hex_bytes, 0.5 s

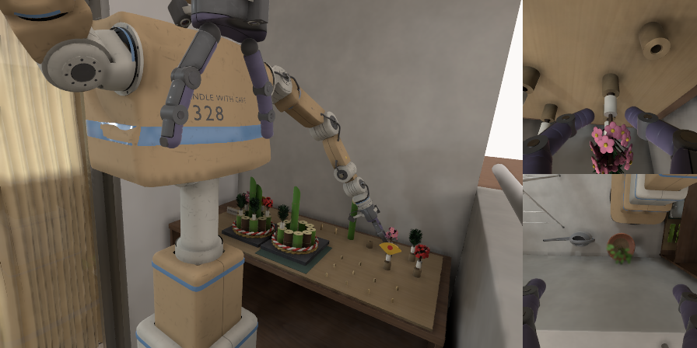R -34 25 310, 0 100 0, 59 0 81, 126, tips 0 -74 146, 0 74 147. L 514 477 1033, 56 81 -18, 30 0 96, 31, tips 0 24 146, 0 -24 146. Base. Camera 560, 1 23 97, 100 -5 0

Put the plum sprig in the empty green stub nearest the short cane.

7FE8008008008008000008008008008008008007B67F9920800800800DFA8007A87FF80085A7FF800800800
